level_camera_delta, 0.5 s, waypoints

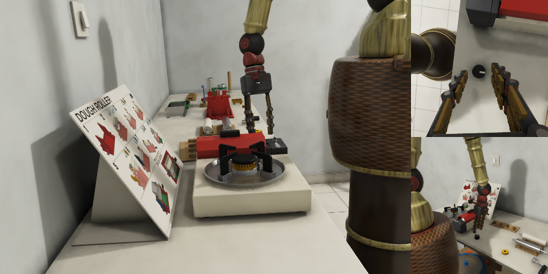R 162 295 1101, 5 98 -21, -98 1 -18, 48. Base. Camera 371, -2 27 96, 100 7 0

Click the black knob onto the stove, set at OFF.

R503547499502521500500 B500500500
